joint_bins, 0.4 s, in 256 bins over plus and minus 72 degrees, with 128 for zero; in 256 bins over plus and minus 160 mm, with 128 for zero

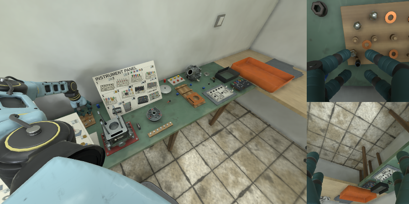R joints -13 92 31 128 91 -88 -51, 419 -340 1138, 34 0 -94, 0 100 0, 112, tips 19 -66 131, 19 66 131, -19 66 131, -19 -66 131. L joints 68 92 -110 65 113 -53 -64, 272 673 837, 0 0 -100, -87 49 0, 20, tips 19 18 131, 19 -18 131, -19 -18 131, -19 18 131. Torso joints 763. Base. Head 31 49. Camera 119 42 1460, 56 34 -75, 52 -85 0

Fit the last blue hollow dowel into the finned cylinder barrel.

128 128 128 128 128 128 128 255 128 128 128 128 128 128 128 128 128 128 128 128 125 124 125 124 134 132 125 44 128 128 128 128 128 128 128 128 128 128 128 128 128 128 128 128 128 128
